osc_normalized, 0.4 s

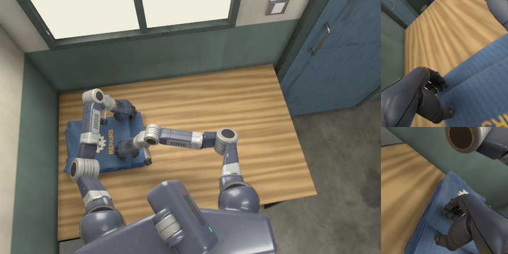R 409 173 71, 0 12 -99, 4 99 12, 42, tips 15 18 124, 21 75 126, 4 75 125, -12 76 121, -28 78 109. L 604 170 72, -1 12 -99, -4 99 12, 42, tips 15 -19 124, 21 -75 126, 4 -76 126, -13 -76 122, -28 -78 109. Base. Camera -5 -27 1314, 38 -8 -92, -17 -98 2

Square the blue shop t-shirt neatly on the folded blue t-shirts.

[0.001, 0.002, -0.015, 0.008, 0.001, 0.001, 0.13, 0.000, 0.000, 0.000, 0.000, 0.000, 0.000, 0.000, 0.000, 0.000, 0.000, 0.000, 0.000, 0.000, 0.000, 0.000, -0.004, -0.006, -0.013, 0.000, 0.000, 0.000, 0.13, 0.000, 0.000, 0.000, 0.000, 0.000, 0.000, 0.000, 0.000, 0.000, 0.000, 0.000, 0.000, 0.000, 0.000, 0.000, 0.000, 0.000, 0.000]
